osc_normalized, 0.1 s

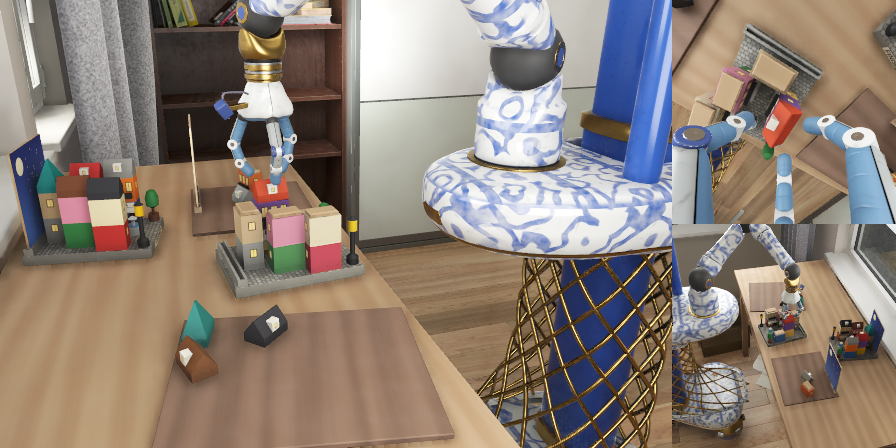R 462 -117 167, 0 0 -100, 9 -100 0, 57, tips 0 -45 147, 28 16 146, -28 16 147. Base. Camera 617 835 447, -26 -89 -37, -96 28 -1

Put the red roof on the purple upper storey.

[0.000, 0.000, 0.000, 0.000, 0.000, 0.000, 0.20, 0.000, 0.000, 0.000, 0.000, 0.000, 0.000, 0.000, 0.000, 0.000, 0.000, 0.000, 0.000]
